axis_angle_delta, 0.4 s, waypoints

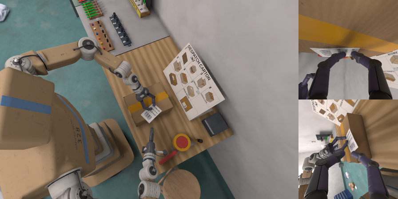R 402 -180 190, 52 71 -47, -28 -38 -88, 14, tips 0 -16 146, 0 15 147. L 495 -38 119, 25 -64 -72, 93 35 1, 12, tips 0 16 146, 0 -13 146. Base. Camera 274 -295 1133, 21 28 -94, 86 -51 4

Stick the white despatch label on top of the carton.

right position: 0.1 0.0 0.0; rotation: 0.84 0.13 0.53 0.1; gripper: 1.4; thumb: 0.0 0.0 0.0; index: 0.0 0.0 0.0
left position: -3.4 0.3 0.9; rotation: 0.55 0.80 -0.23 0.9; gripper: 1.6; thumb: 0.0 0.0 0.1; index: 0.0 -0.3 0.1
base: 0.0 0.0 0.0
